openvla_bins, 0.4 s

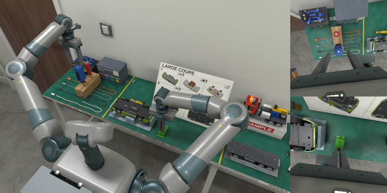R 94 182 1260, 4 69 72, 89 30 -33, 8. L -417 -211 1360, 3 70 72, 91 28 -32, 70. Base. Camera 1880, -4 -69 -72

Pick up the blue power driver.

98 63 110 128 128 128 12 128 128 128 128 128 128 140 128 128 128
